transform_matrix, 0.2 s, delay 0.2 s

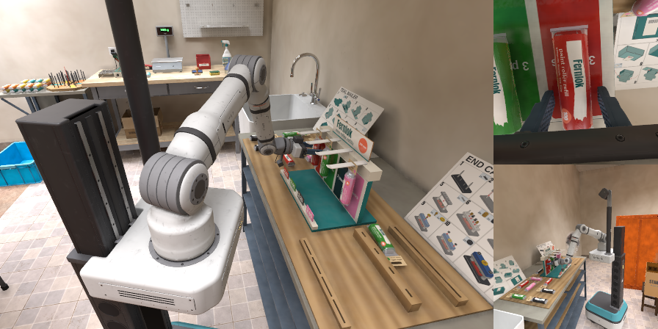R 400 628 967, 92 35 -18, -35 94 0, 54. Base. Camera 289 -429 1491, -15 85 -51, 98 18 -1
matrix: -0.165 -0.353 0.921 0.400 -0.062 0.936 0.348 0.628 -0.984 0.000 -0.176 0.967; gripper: 0.054
base: 0.000 0.000 0.000

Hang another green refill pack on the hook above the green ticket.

matrix: -0.164 -0.353 0.921 0.346 -0.061 0.936 0.348 0.607 -0.985 0.001 -0.175 0.969
